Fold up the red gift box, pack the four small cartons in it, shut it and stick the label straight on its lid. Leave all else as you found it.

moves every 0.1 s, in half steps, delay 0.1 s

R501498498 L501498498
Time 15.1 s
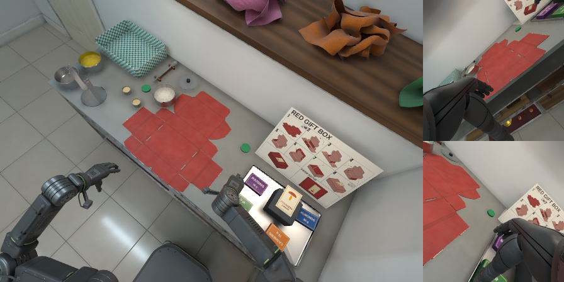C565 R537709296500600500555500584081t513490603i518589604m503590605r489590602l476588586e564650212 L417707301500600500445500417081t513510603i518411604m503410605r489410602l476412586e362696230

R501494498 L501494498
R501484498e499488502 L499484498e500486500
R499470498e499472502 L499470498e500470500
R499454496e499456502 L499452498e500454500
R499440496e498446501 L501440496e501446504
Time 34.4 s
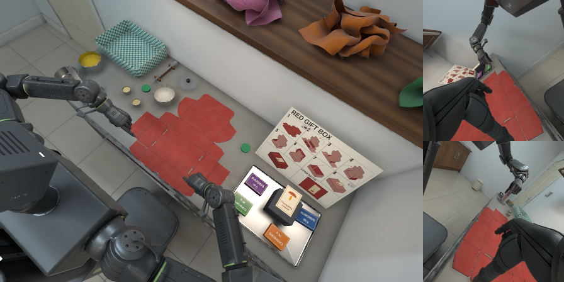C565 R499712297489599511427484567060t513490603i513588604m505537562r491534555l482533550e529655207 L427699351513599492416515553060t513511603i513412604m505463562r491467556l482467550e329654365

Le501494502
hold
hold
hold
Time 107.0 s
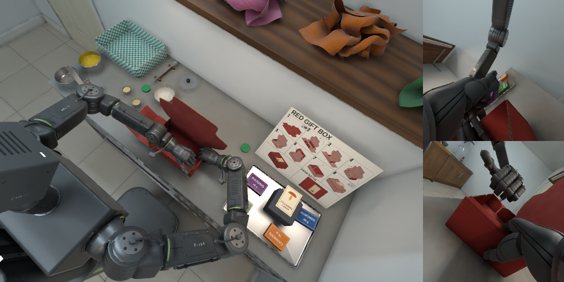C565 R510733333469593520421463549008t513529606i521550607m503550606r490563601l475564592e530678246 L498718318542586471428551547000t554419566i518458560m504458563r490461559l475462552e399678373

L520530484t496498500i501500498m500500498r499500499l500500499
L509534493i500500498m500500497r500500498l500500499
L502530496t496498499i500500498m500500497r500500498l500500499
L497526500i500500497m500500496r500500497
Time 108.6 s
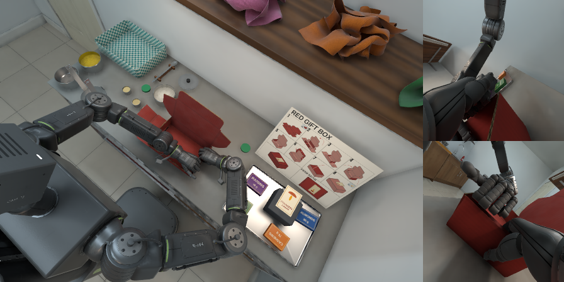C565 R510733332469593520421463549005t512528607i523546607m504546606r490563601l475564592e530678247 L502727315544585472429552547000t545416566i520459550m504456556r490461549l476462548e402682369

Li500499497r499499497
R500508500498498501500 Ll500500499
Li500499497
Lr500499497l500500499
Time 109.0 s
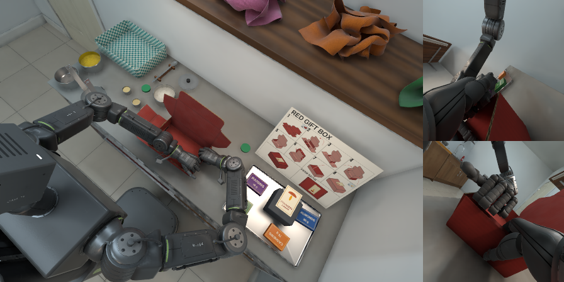C565 R510733332469593520421463549005t512528607i523546607m504545606r490563601l475564592e530678247 L502727315544585473429552547000t545416566i519460548m504456556r489462548l476461547e402682369

hold
Ll500500499
L496522498r500499497
hold
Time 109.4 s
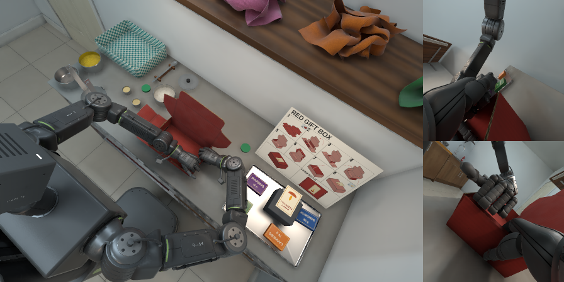C565 R510733332469593520421463549005t513528607i523546607m504545606r490563601l475564592e530678247 L502727315544586472429552547000t545416566i519461547m504456556r490462546l476461546e402682369

R497510500 L496526498l500500499
R497512500 L496532495r500499497
L495536497
R497514500 L495540497l500500499
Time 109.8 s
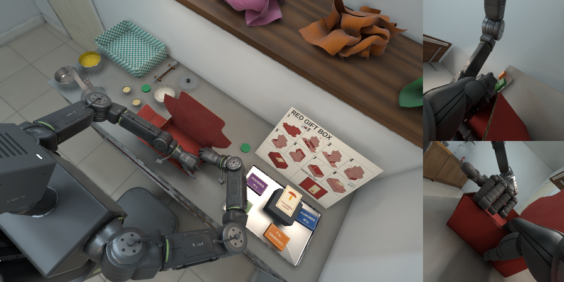C565 R510734332469593520421463549005t513528607i523546607m504545606r490563601l475564592e530678247 L502727315544585472429552547000t545416566i519461547m504456556r490463544l476462545e402682369

Lr500499497
Lm500500496
hold
Lr500499498l499500499
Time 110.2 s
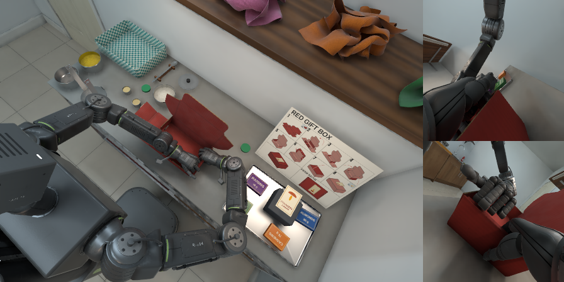C565 R510734332469593520421463549005t513527607i523545606m504545606r490563601l475564592e530678247 L502728316545585472429553547000t545416566i519461547m504455556r490464542l476462544e402684368

Lr500499498
Rt501511498i498495499m500495498 L496530495
Rt500505499i499498499m500498499 L495504497498498504500r500498498e496500501
Rt500499500i500501500m500501500 L490468500499496506500l500500499e485496507
Rt500499500i501502500r500501500l500501500 L477436513498492504500e464492515
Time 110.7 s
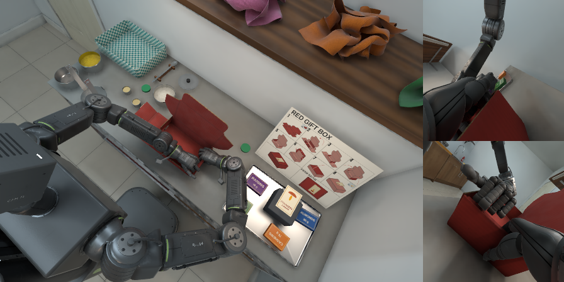C565 R510734332468593520421463549006t512527607i523546607m504545606r490563601l475564592e529679247 L501728316544586472428552547000t545416566i519461547m504456556r490464540l475462544e401684369

Rt500499500m500502500r500503500l500503500 L463412531500490503500m500500496
R493504498494500489500t500499499i502505501m500503500r500504500l500504500 L438424554
R490508500487500477500t500498498i501507500m500505500r500506500l500505500 L419446571502496503500m500499496r499498499l500499499
R488510504481500469500t501497496i498512499m500509500r500510501l501509500 L407466585m500499496
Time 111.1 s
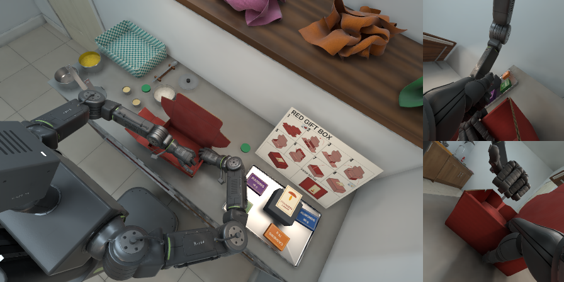C565 R510735333471594518420466550011t512524607i524547607m504548606r490566601l475567592e530677247 L495716322543586474425550543000t545416566i519461547m504458553r490464540l475463543e390679374

R487512505477500464500t501493495i494517496m500513499r500513501l501512498e512466526 L402474592501500504500
R484514505477500464500t501493496i494518496r499511501l500509498 L400478593502500506500m500499497
R485514504479500463500i496506499m499505500r499506500l501505498 L400478593m500499497r500498499
R490510503483502472500t501495500i498498501m499500500r499500500l501500500 L400476593504502505500m500499497
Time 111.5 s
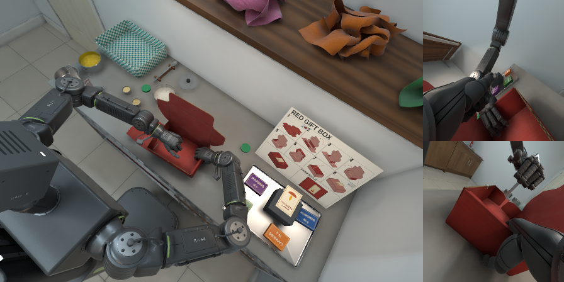C565 R508737333490599505416489552030t513520602i519565604m504559604r490579602l476579590e532672252 L479712337541588476424548543000t545416566i519461547m504459551r489464540l475463543e371670379

Rt500499502i500493501r500497500l501498501 L400478593502502506500m500499497
Rt500502502i500493500m500501501r500496500l501496501 L401482595502500506500m500499497l500500499
Rt500499502i500498500r500499500l500499500 L403486596502496506500m500499497e406472480
Rt501516498i499491499m500496499r500495500l500495501 L401494595502490506500m500499497e408468476
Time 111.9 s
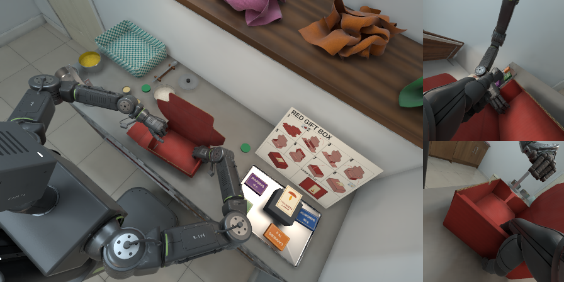C565 R507737334499600500416499553032t513516604i518563605m503558605r489576602l477576591e532670254 L460708355539590478422545544000t545416566i519461547m504461548r489464539l475463542e354668376

Rt503531490i499483496m500492497r500490500l500491501 L400504593502484506500m500499497l500499499e412466472
Rt504539483i499477493m500489496r500485500l500485501 L400514593503476508500m500499497e417466468
Rt504535484i499478494r500483500l500485500 L400522593503470508500m500499497e423464466
Rt503527487i500484496m500493499r500484500l500485500 L399526592503468508500m500498497
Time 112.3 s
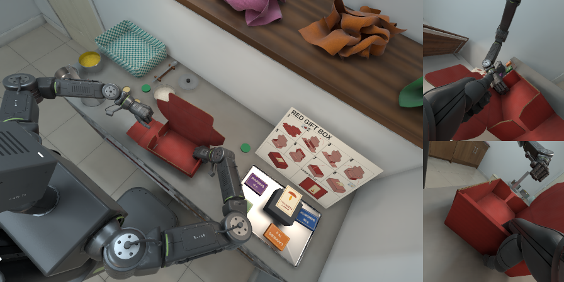C565 R508738333499600500415499553004t514533601i517549602m503550602r489566602l477563592e532670253 L444709371537591483416541535000t545416566i519461547m504462546r489464539l475463542e339662371

Rt501514494i500495500m500495500r500484500l500489500 L401526588503468508500
R499508498499500498500t500507498i500499501m500498501 L425520563502476506500m500498498
Rt500502500i500503502m500500501r500496500 L457512536
Rt499498500i500506502m500501501r500498500 L484504512501494502500
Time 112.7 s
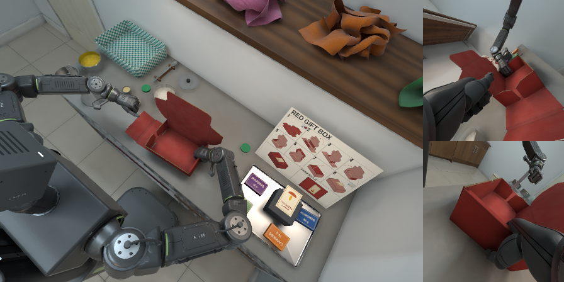C565 R508737334500600501415499553005t514531602i517548602m503549603r489551602l477552592e532670253 L431713382537592490410538523000t545416566i519461547m504462545r489464539l475463542e331657366

Rt499496501i500508503m500502502
Rt499495501
Rt500495501i500507502m500503502
Rt500495502i500507503m500507502r500504500l500504500
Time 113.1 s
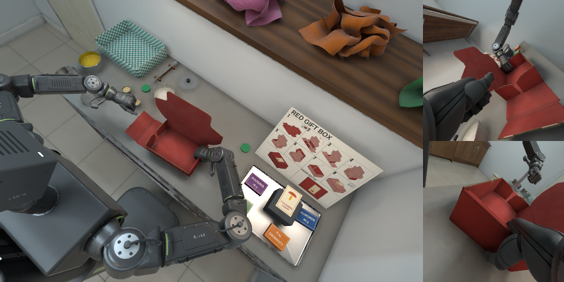C565 R508737334500600500415500553010t513527603i517549603m503549603r489550602l477552592e532670254 L430713383537593491410538521000t545416566i519461547m504462545r489464539l475463542e330657366

Rt500494501i501512503m500512502r501509500l500508500 L502500499
Ri501514503m500514502 L503502498
Ri501516503m500513502l500506500
Ri501517503m500511502
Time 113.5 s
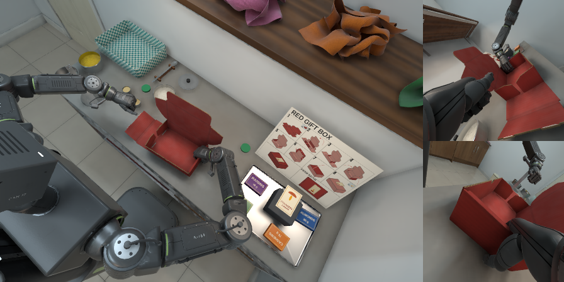C565 R508737334500600500415500553023t513520604i518553604m503559604r490558603l477560592e532670254 L430713383536593491410538522000t545416566i519461547m504462545r489464539l475463542e330657366

Ri500515502m500508502
Ri500514502m500505502
Rm500502502
Ri500509502m500501502
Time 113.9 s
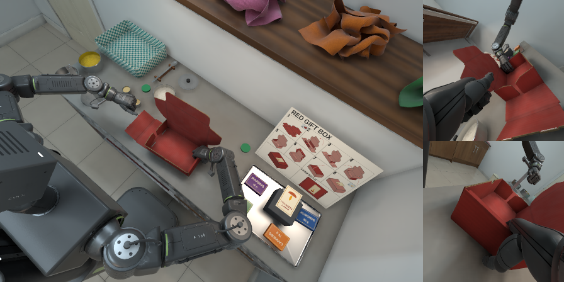C565 R508737334499600501415499553030t513520604i518562605m504564605r490559603l477561592e532670253 L430713383537593491410538522000t545416566i519461547m504462545r489464539l475463542e330657366

Rm500499502
Ri500506501 Lt501500500i500501498m500498497r500498498
Ri500505501m500498501 Lt511511508i499510510m500503502r500500499l500500499
Ri500505501m500497501 Lt515537525i498508536m500505527r501509514l501506505
Ri500504501m500496501 Lt498565537i498483557m500479557r501500547l504507525
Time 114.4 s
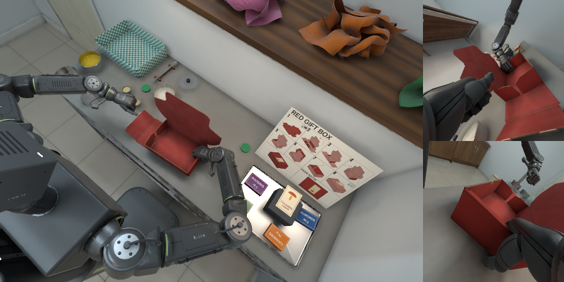C565 R508737334499600501415499553030t513520604i518562606m504563606r490559603l477561592e532670253 L430713383537593491410538522000t550421569i519468550m504464545r490465539l475463542e330657366

Rm500496501 Lt462581531i499447550m499451557r500458564l504489545
Ri500504500m500495500 Lt454564517i500441525r501441550l500453543
Ri500504500m500495500 Li500464503m499461509r502443520l498445523
Ri500504500m500494500 Lt488516497i501484496m500483500r497473500l500461502
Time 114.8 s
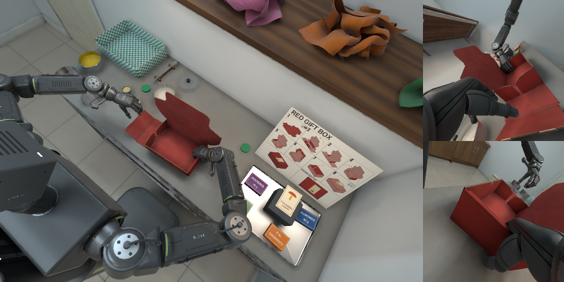C565 R507737334499600501415499553029t513520604i518561606m503562606r490559603l477561592e532670254 L430713383537593491410538521067t522501606i517420607m503423606r492429604l478443592e330657366

Ri500503501 Lt494506498m500491500r498489498l500485495
Rm500494500 Lm500496500l500492496
Rm500493500 L499514498t497495501i500501500m500505500r499503500l499501501
L488552494t499489501i500507500m500511500r500510500l499505503
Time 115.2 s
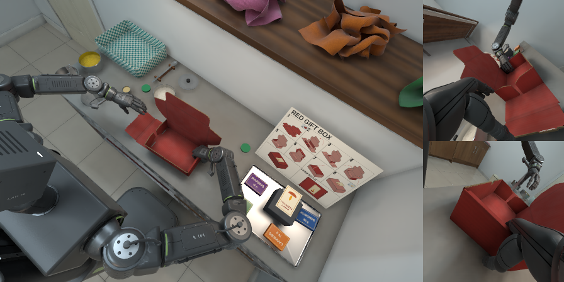C565 R507737334499600501415499553028t513520604i518560606m503560606r490559603l477561592e532670254 L430713383537593491410538522081t513510603i518415606m503411606r489411602l477415587e330657366

Ri500503500 L489588489500502497500t500492501i500508500m500511500r500512500
Ri500502500 L504604479499508496500t500495500m500504500r500504500l500503501
Ri500501500m500500499 L531588468498516494500t500496500i500500499m500503500r500503500l500501501
Ri500500501 L561550455498526491500i500498500m500501500e556556520
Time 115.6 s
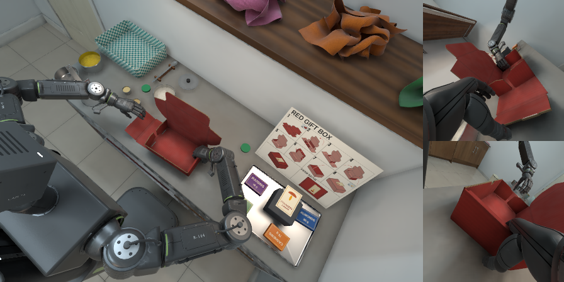C565 R507737334499600501415499553026t513520604i518561605m503555605r490559603l477561592e532670254 L429727381538592489411539524066t513501605i518424606m503421606r489421602l476422590e334665366

Ri500500501m500502500 L575512449497532490500t500484500i500505500m500505499
Rm500503500 L564480458496528485500t500498500i500500499m500500499r500502500l501501501
Ri500499500 L547462469494520482500t501488500i500506500m500503500r500504500l500503501
Rm500502500 L534448476491516482500t500507500i500498500m500499501r500501500l500499500
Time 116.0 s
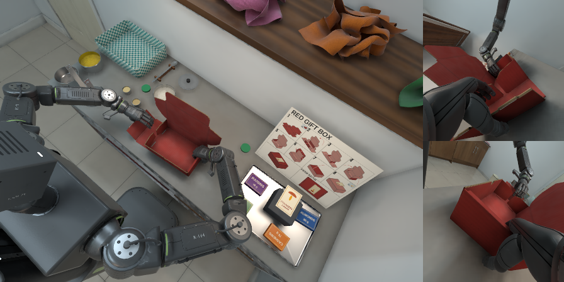C565 R507737334499600501415499553026t513520604i518561606m503557605r490559603l477561592e532670254 L440729374542589481419546536057t512494605i518425605m503424605r489423602l477423591e341671369

L534440476491516482500r500499500
Ri500499500 L542434470492518486500t500504500m500499500
L551436465494518489500
Ri500498500 L559442459495520494500t500495500
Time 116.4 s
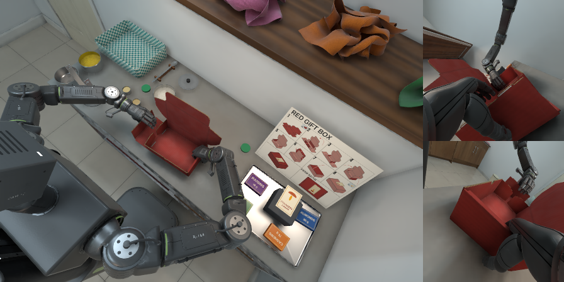C565 R507737334499600501415499553027t513520604i518560605m503558605r490559603l477561592e532670254 L445719370547584473427555541068t512505604i518424606m503424606r489423602l477423591e344672370

Ri500498501 L566452454498520497500t500492501e554502524
L570468450501518502500t500491501
Rm500501501 L552474462504510505500t500492501
L506470495504498505500t500492500
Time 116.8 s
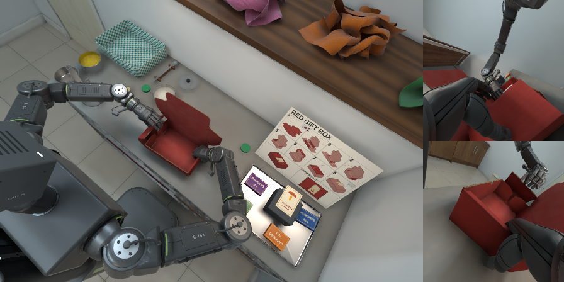C565 R507737334499600501415499553026t513520604i517559605m503558605r490559603l477561592e532670254 L455712362545583467433556549064t513501604i518424606m503424605r489423602l477423591e353672374

L455464530501486502500t500494500
L419468556501474502500
L404480562500466503500
Ri500499500 L401490565502462506500t500499500
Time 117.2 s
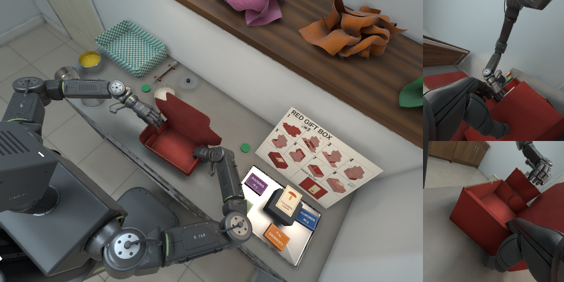C565 R507737334499600501415499553026t513520604i518559606m503559605r490559603l477561592e532670253 L448706367546584472428554544058t513495604i518424606m503424605r489423602l477423591e342666371

L401498565503460508500t500502500
L402506564504462512500t500503500
L407516560505466516500
L416532555508474527500t500502500
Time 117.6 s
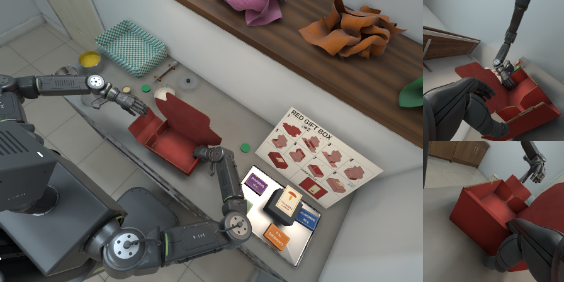C565 R507737334499600501415499553026t513520604i518559605m503559605r490559603l477561592e532670254 L432707379547587484417549527060t513496604i518424606m503424605r489423602l477423591e328656364

L433536545508482529500
L458528528t500501500
Rm500501500
hold
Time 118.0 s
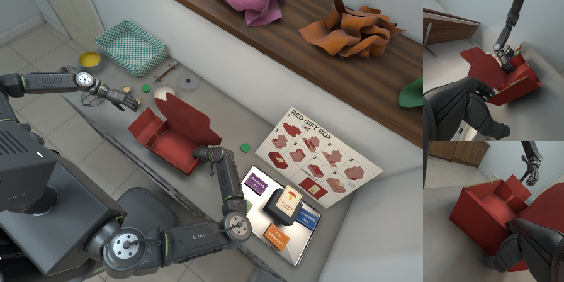C565 R507737334499600501415499553026t513520604i518559605m503559605r490559603l477561592e532670254 L421712386536593492409537519061t513497604i518424606m503424605r489423602l477423591e325653362

L500500497501500502500
L500500497501500502500
hold
hold
